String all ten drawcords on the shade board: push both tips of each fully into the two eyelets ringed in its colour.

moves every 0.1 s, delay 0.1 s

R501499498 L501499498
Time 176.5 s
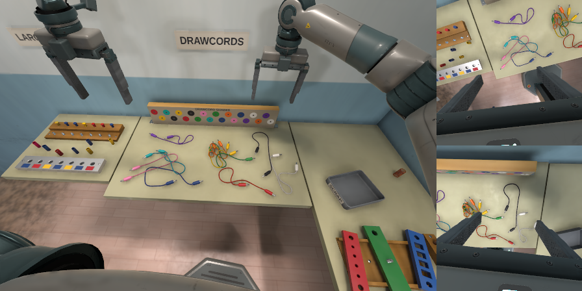C551 R550602386500600500599500483128e603551321 L420580354500600500599500483128e366495290 E510550

R499499488
R496499471e515496493
R492499451e528493486
R490499434
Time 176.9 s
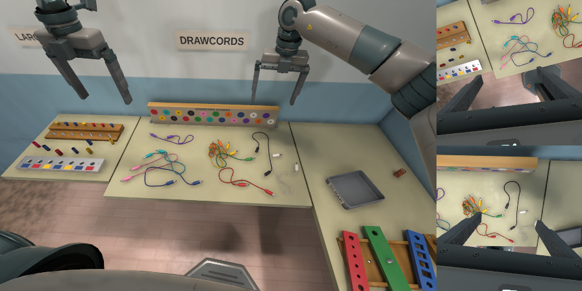C551 R549602379500600500599500483128e608550318 L420580354500600500599500483128e366495290 E510550

R488498424
R488499421
R489499429
R491499441
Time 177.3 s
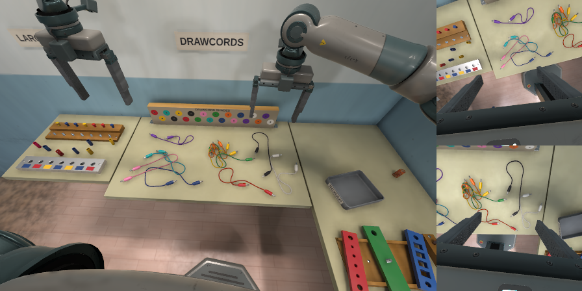C551 R545603356500600501599500483128e618550313 L420581354500600500599500483128e366496290 E510550

R494499459
R497499477
R499499490
hold
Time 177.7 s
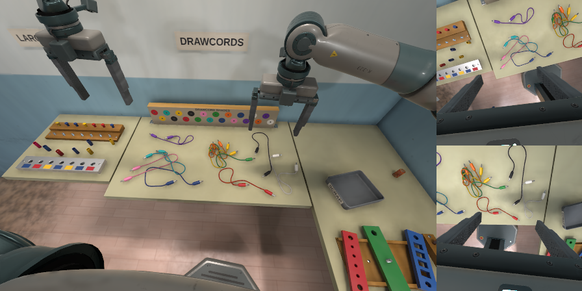C551 R543603346500600500599500483128e620551312 L420581354500600500599500483128e366496290 E510550

hold
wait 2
R501499498
R501498497
hold
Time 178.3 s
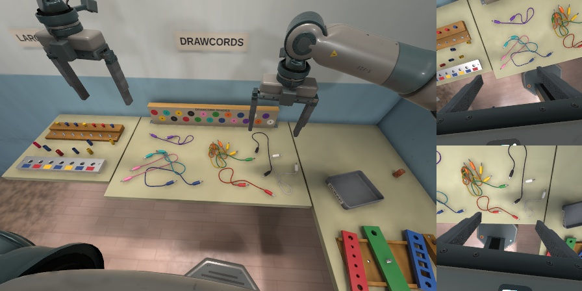C551 R543603345500600500599500483128e620551312 L420581354500600500599500483128e366496290 E510550

hold
hold
hold
B503501501
B511504505
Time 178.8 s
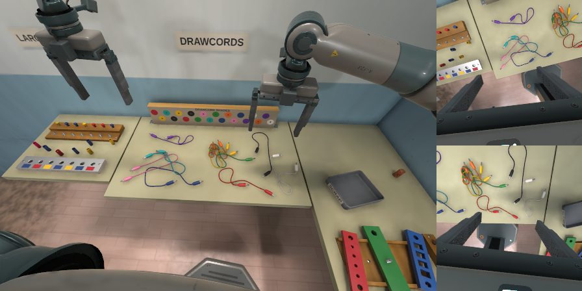C551 R543603345500600500599500483128e620551312 L420581354500600500599500483128e366496291 E510550

B523508510
R500501502 B534512515
B543516519
B548518521
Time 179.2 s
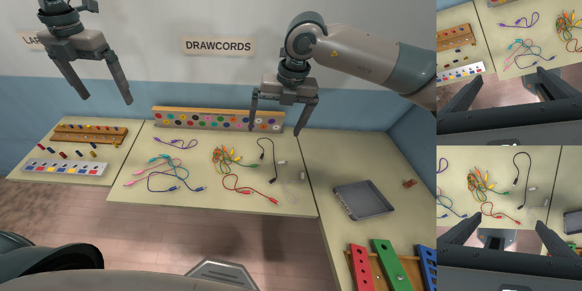C551 R543603346500600500599500483128e619551313 L420581356500600500599500483128e366496292 E510550

B551519522
B549518522
B544516520
L501497496 B537513517
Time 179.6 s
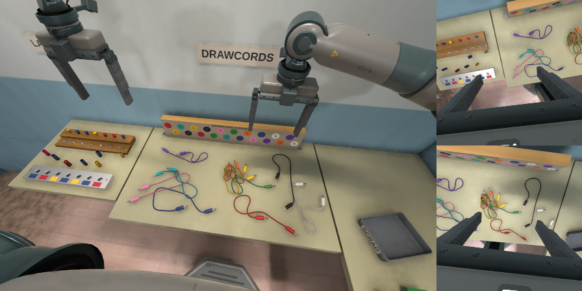C551 R544603344500600499599500483128e621551308 L420581354500600500599500483128e367496288 E510550

B528510513
B517506508
hold
hold
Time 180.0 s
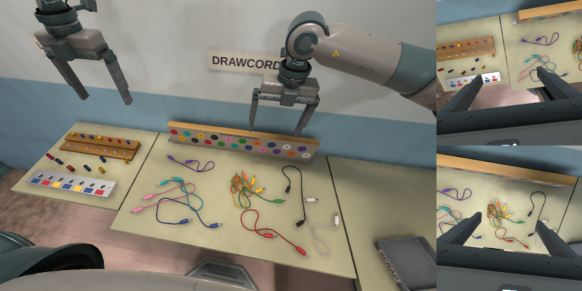C551 R544603344500600499599500483128e621550310 L420581354500600499599500483128e366495288 E510550

hold
hold
hold
hold
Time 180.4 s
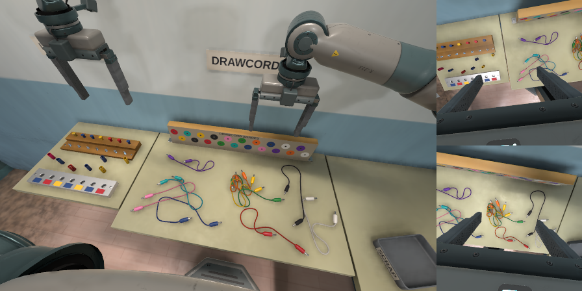C551 R543603345500600500599500483128e620551312 L420580355500600500599500483128e366496291 E510550

hold
hold
hold
hold
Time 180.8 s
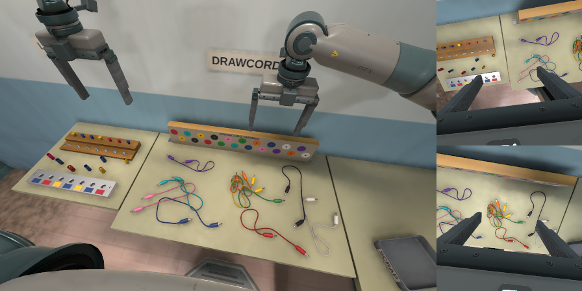C551 R543603345500600500599500483128e620551312 L420580354500600500599500483128e366496290 E510550

hold
hold
hold
E496502
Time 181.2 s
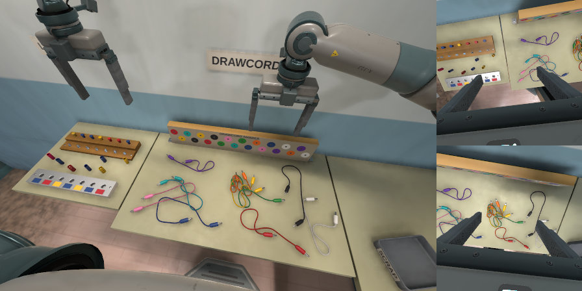C551 R543603345500600500599500483128e620551312 L420581355500600500599500483128e366496290 E510550

E480511
E463521
E456525
E466519
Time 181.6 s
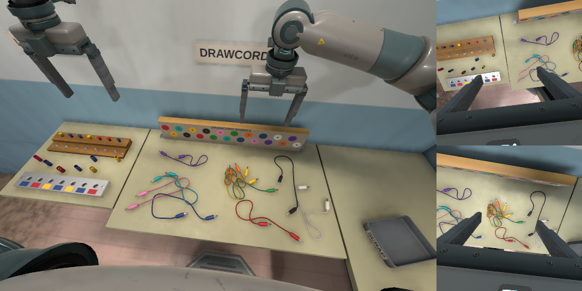C555 R530601350500600500600500494128e610549325 L407579346500600500600500494128e360494276 E504554

hold
hold
hold
hold
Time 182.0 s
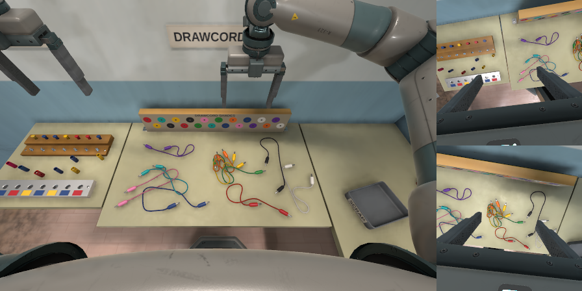C557 R522601352500600500600500500128e604549333 L399578340500600500600500501128e357494267 E500556

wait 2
R517503497e517492492
R533506495e533490484
R554511493502500500500
R566513491503500500500
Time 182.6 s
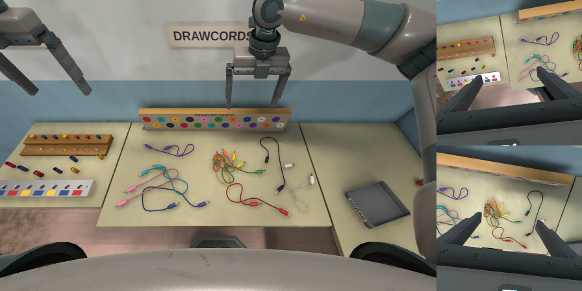C557 R531602351500600500600500501128e612546328 L399578339500600500600500501128e358494267 E500556

R573516490505500500500
R576516490506500500500
R575516491506500500500
R575516490506500500500e558509443
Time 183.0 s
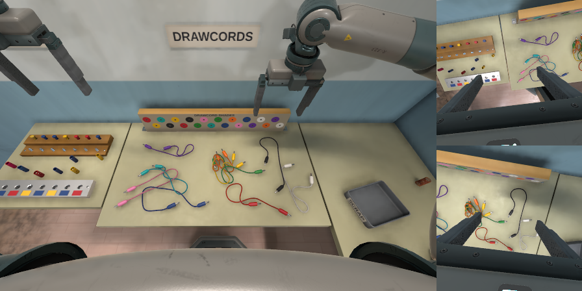C557 R554608349500600507600500501128e633551313 L399578340500600500600500501128e357494267 E500556

R575516490506500500500
R575516490506500500500
R575517490506500499500
R574516491506500499500
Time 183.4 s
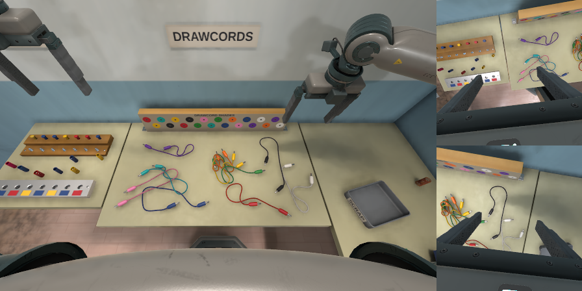C557 R579614346499599513600501501128e651553292 L399578340500600500600500501128e357494267 E500556

R570515491506500499500
R564513492505501500500
R552511493504501500500
R539508495503500499500
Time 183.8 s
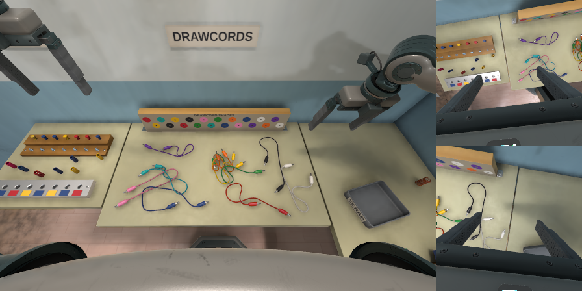C557 R600619344499598519600501501128e661555271 L399578340500600500600500501128e357494267 E500556

R522505497502500499500
R510501498
hold
R500499499
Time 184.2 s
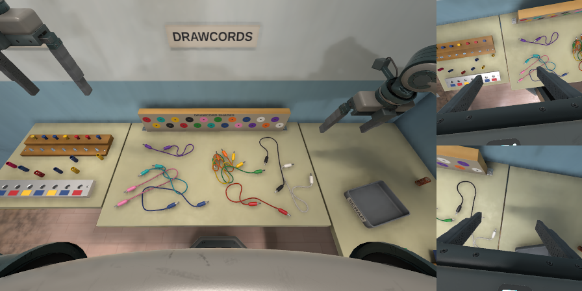C557 R606620343500598521600500501128e663555266 L399578340500600500600500501128e357494268 E500556

hold
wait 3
R498499499
hold
hold
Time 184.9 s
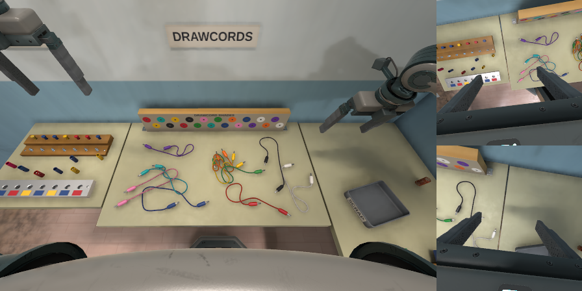C557 R606620343500598521600500500128e663555266 L399578340500600500600500501128e357494267 E500556

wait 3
L499500500501500500500
L499501501
L498503503503500499500
L498504505504501499500e498502499
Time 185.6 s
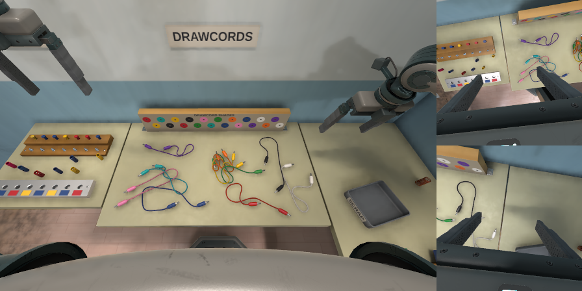C557 R606620343500598521600500501128e663555266 L399579341500600501600500501128e357494267 E500556

L497506507506501498500e497503497
L496506510507501498500e497502497
L496507512509501498500e496504496
L496508514510502498500e495506495
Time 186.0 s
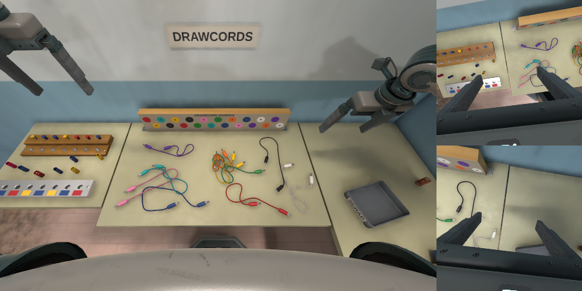C557 R606620343500598521600500501128e663555266 L398581344502600508600498500128e355495266 E500556

L496510515511503498500e494507494
L497510517512503497500e492509493
L497510519514503496500e491509491
L498509520515504496500e491510491
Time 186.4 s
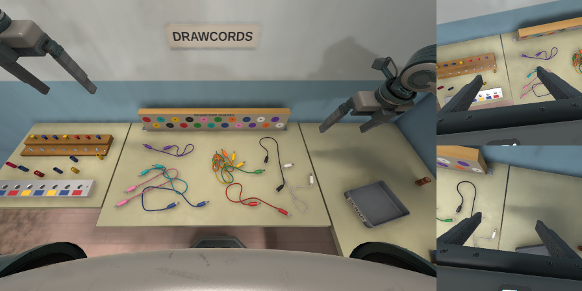C557 R606620343500598521600500501128e663555266 L397585350506598521600495496128e353498263 E500556

L499508520516505496500e490511489
L500507521518506496500e489513489
L502505521519507495500e489514488
L504503521520509495500e488515486
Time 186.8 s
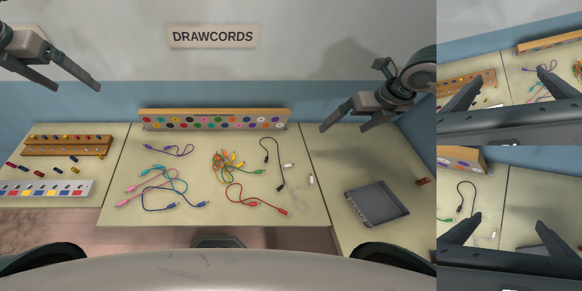C557 R606620343500598521600500501128e663555266 L396588357512591539599492488128e349502259 E500556

L505500521522510495500e488517486
L507496520524512496500e487519484
L509490519526514497500e486521482
L511485517529516498500e486524481
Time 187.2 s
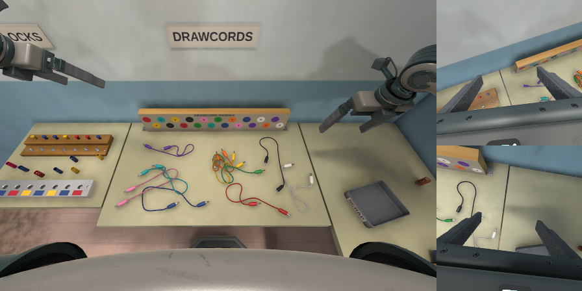C557 R606620343500598521600500501128e663555266 L399587365524576561595493471128e345508253 E500556

L512478515531518500500e485527479
L513474511533520502500e486529479
L514470507534522505500e486531479
L516468502535522508500e487533481
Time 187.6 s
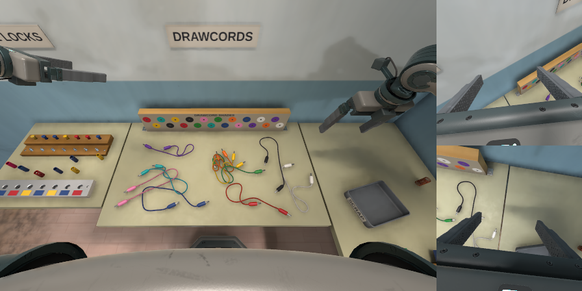C557 R606620343500598521600500501128e663555266 L403579369537554576588507452128e340516246 E500556

L518467497535522511500
L522469491535523512500
R500500499 L526471486535523514500
L530475481536524515500
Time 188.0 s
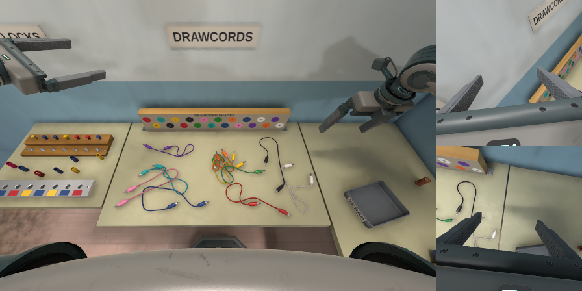C557 R606620343500598521600500501128e663555267 L409570368552528580570540441128e337527240 E500556

L535478475536525515500e492542493
L540483469536526516500
L544489462536527516500
L547496457536527517500e497540505
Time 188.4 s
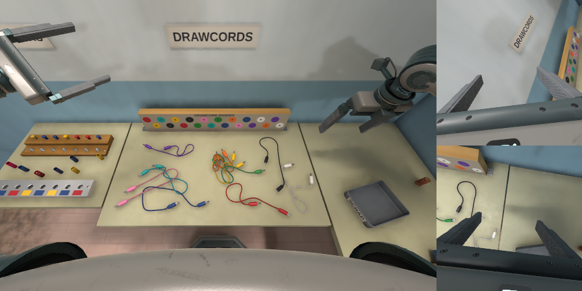C557 R606620343500598521600500501128e663555267 L422563359571508570543574448128e335540239 E500556

L549502452536528517500e498540508
L550509448536529518500
L549517444536530518500
L547524442535531518500e502537518
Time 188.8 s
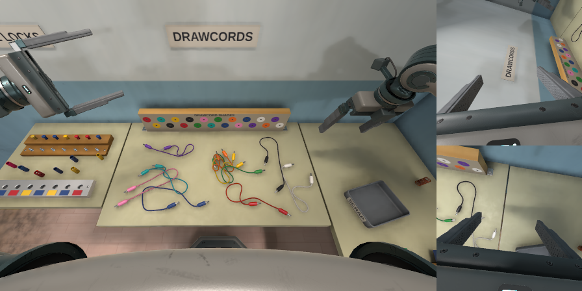C557 R606620343500598521600500501128e663555267 L438565344589501545512596475128e334552241 E500556

L543531441535532519500e504535521
L540538441535533520500e504532523
L535546441535534520500e507532528
L528551446533533520500e508527530
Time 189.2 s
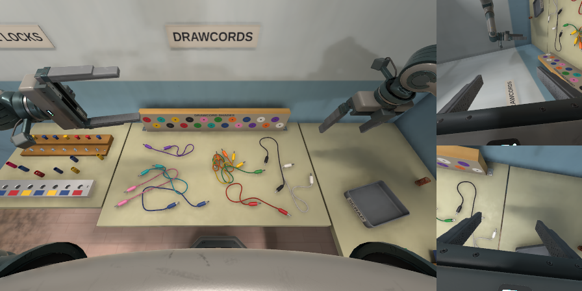C557 R606620343500598521600500501128e663555267 L452577325599509513489598515128e335562248 E500556

L521554451532533520500e509524532
L514557456531533521500e510520534
L507559462530533521500e510518534
L500559470530532521500e512516535
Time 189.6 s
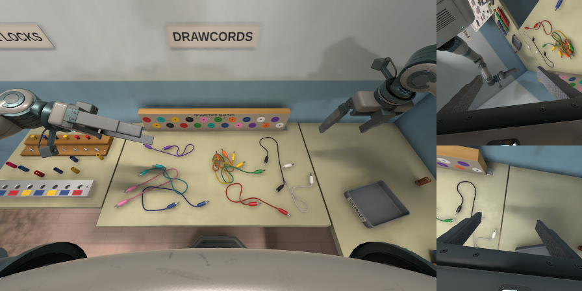C557 R606620343500598521600500501128e663555267 L458595310593532484481582554128e338569257 E500556

L493559478529531521500e513513535
L487557486528530522500e513509535
L482554493526529522500e514505536
L478550500525528523500e514504535
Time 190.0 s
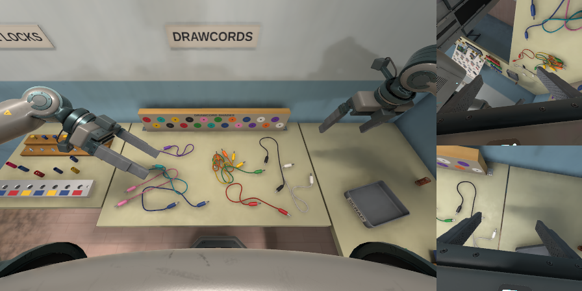C557 R606620343500598521600500501128e663555267 L455614304574560470489555582128e342572268 E500556

L475545508523527523500e514502535
L472539514522526523500e514500534
L470533520521524522500e515497533
L470527523520523521500e513494530
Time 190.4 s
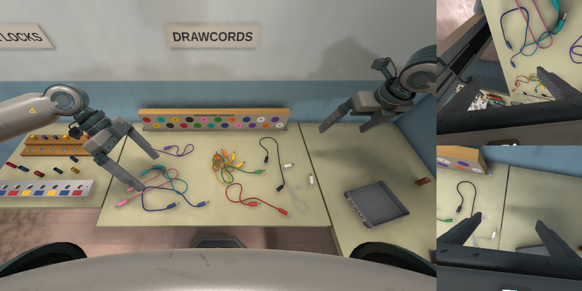C557 R606620343500598521600500500128e663555266 L446629308546584470505531595128e346573278 E500556

L470522527519521521500e514494529
L471516529518519521500e512492527
L472511530517517520500e513493525
L473506531516516519500e512493523
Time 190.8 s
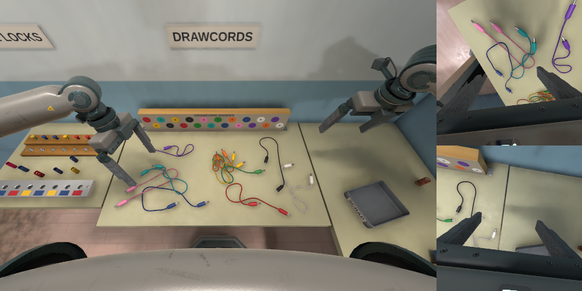C557 R606620343500598521600500501128e663555266 L436635317519596481522514597128e350570287 E500556

L475502530514514517500e511493520
L477499529513513516500e511492519
L480497527512511515500e511492518
L482495525511509514500e511492517
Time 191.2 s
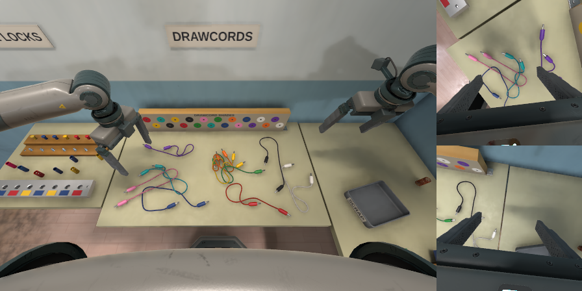C557 R606620343500598521600500501128e663555266 L429636327499600495535505594128e353568293 E500556

L485494522509508512500
L487493519508506510500
L489493516507505508500
L491494512505504507500
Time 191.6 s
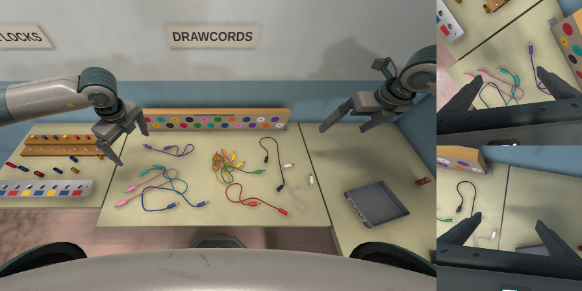C557 R606620343500598521600500501128e663555266 L424634334486599505542501591128e355566297 E500556

L493495509504503506500
hold
L498498503502501502500
hold
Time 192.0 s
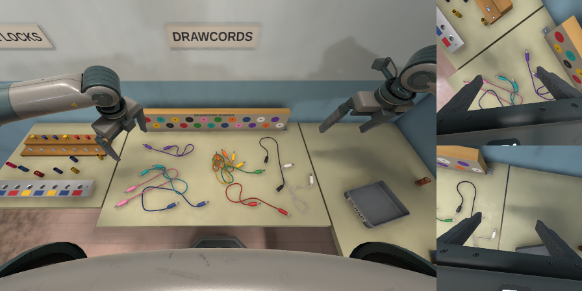C557 R606620343500598521600500501128e663555266 L422633337481598509544500590128e356565298 E500556

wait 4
L499499498
hold
hold
hold
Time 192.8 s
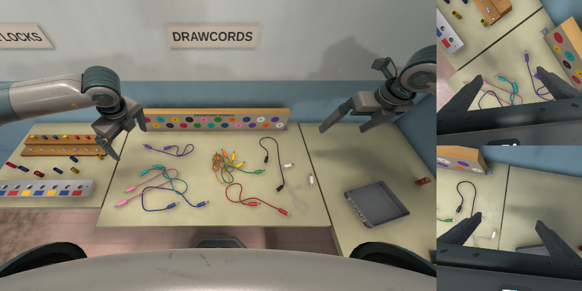C557 R606620343500598521600500501128e663555266 L422633337481598509544500590128e356565298 E500556

L500509509500500500460
L500520521500500500460
L500535534500500500460e513513513
L499545541500501500460
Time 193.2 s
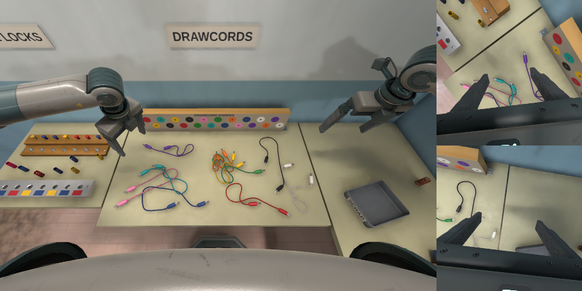C557 R606620343500598521600500501128e663555266 L422638343481598509544500590088e358568300 E500556

L499552539500501500460
L499553534500501500468
L499548523
L498539514
